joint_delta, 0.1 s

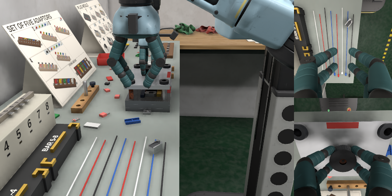R joints 85 10 -94 107 84 -87 7, 339 49 108, 0 0 -100, 1 100 0, 30, tips 19 -23 129, 19 23 130, -19 24 131, -19 -25 131. L joints -29 70 51 123 85 -116 18, 323 442 213, 0 0 -100, -100 1 0, 21, tips 19 19 131, 19 -19 131, -19 -19 131, -19 19 131. Torso joints 739. Base. Camera 250 968 392, 10 -92 -39, -99 -10 -2

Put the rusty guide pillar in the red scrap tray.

R528518538525538467503485t499525489i500461478m500460478r500541477 L500498501502499499500501t500500500i500500500m500500500r500500500 B500500500
